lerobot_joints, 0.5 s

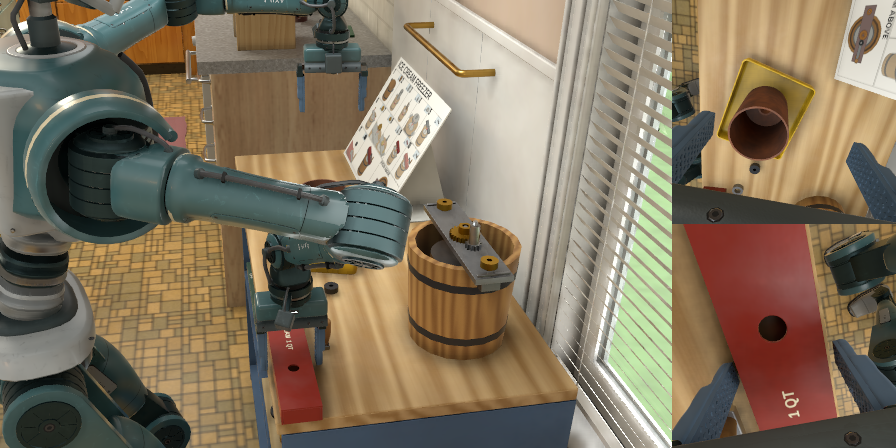R joints 83 39 -126 121 -118 60 18, 306 -158 20, -1 0 -100, -96 29 1, 78. L joints 107 32 -108 64 -73 89 -83, 584 244 290, 0 0 -100, 92 -39 0, 110. Torso joints 412. Base. Camera -91 -1069 786, 41 79 -46, 89 -46 1
{"right_j1.pos": 83.2, "right_j2.pos": 39.5, "right_j3.pos": -125.7, "right_j4.pos": 121.4, "right_j5.pos": -117.7, "right_j6.pos": 60.0, "right_j7.pos": 18.2, "right_grip.pos": 71, "left_j1.pos": 106.7, "left_j2.pos": 31.7, "left_j3.pos": -107.7, "left_j4.pos": 63.7, "left_j5.pos": -73.2, "left_j6.pos": 88.6, "left_j7.pos": -83.1, "left_grip.pos": 100, "t1.pos": 412.2, "forward.pos": 0.0, "left.pos": 0.0, "turn_left.pos": 0.0}

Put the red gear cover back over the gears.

{"right_j1.pos": 83.1, "right_j2.pos": 39.4, "right_j3.pos": -125.7, "right_j4.pos": 121.3, "right_j5.pos": -117.8, "right_j6.pos": 59.9, "right_j7.pos": 18.1, "right_grip.pos": 32, "left_j1.pos": 106.7, "left_j2.pos": 31.7, "left_j3.pos": -107.7, "left_j4.pos": 63.7, "left_j5.pos": -73.2, "left_j6.pos": 88.6, "left_j7.pos": -83.1, "left_grip.pos": 100, "t1.pos": 412.2, "forward.pos": 0.0, "left.pos": -0.1, "turn_left.pos": 0.0}
